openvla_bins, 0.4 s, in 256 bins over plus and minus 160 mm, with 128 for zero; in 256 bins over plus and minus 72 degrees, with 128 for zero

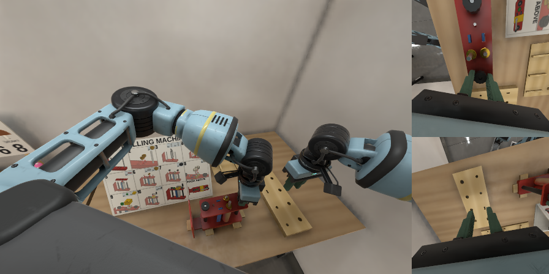R 297 167 471, -1 75 66, -98 14 -17, 28. L 121 206 466, -1 76 65, 12 -65 75, 26. Base. Camera 616, 0 -76 -65

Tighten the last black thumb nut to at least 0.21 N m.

128 128 128 128 128 128 66 130 128 129 128 128 128 96 128 128 128
